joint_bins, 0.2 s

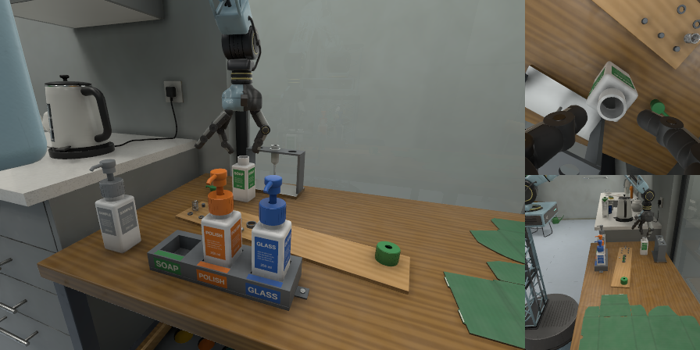R joints -13 55 -6 83 7 43 -111, 827 126 171, 0 1 -100, -42 91 0, 52, tips 0 -39 176, 30 125 157, 0 37 178, -30 124 157. Torso joints 645. Base. Camera 130 -193 339, 89 33 -32, 35 -94 0

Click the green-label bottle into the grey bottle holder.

128 128 128 127 128 129 128 87 128 128 128 128 128 128 128 128 128 128 128 128 128 128 128 128
